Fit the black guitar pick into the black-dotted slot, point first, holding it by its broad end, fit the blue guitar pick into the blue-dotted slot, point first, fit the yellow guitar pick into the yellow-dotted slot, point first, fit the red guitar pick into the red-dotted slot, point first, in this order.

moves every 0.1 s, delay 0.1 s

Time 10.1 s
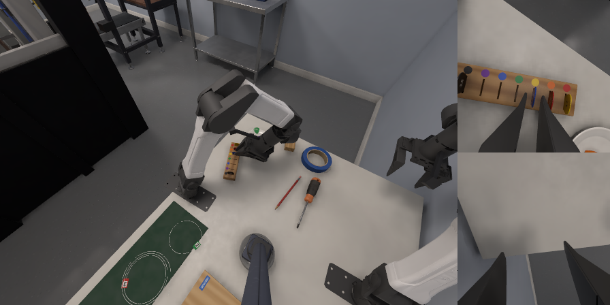C554 R631628318500600500414500552075 L503649358453588507518502598018

L500504501
hold
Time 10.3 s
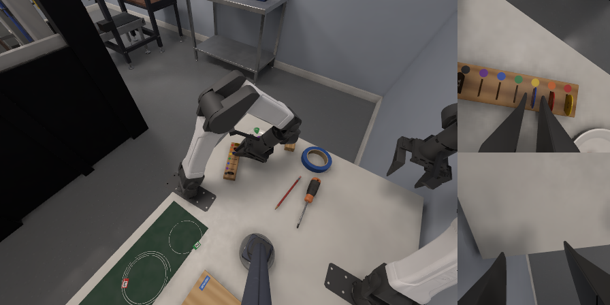C554 R631628318500600500414500552075 L503650358453588507518502598018

hold
hold
L500500500500500500482
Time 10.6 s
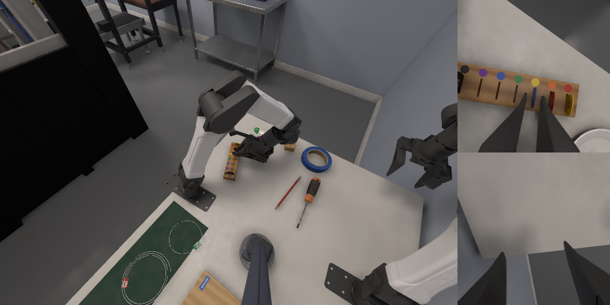C554 R631628318500600500414500552075 L503650358453588507518502598018

hold
hold
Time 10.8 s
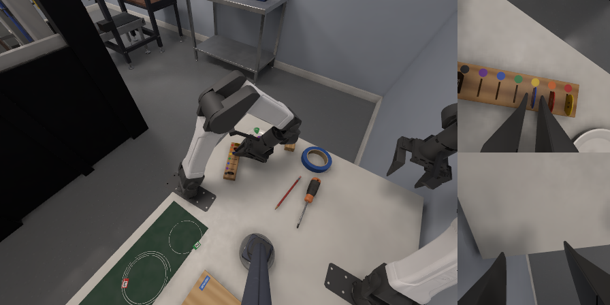C554 R631628318500600500414500552075 L503650358454588507518502598005

hold
L500498500
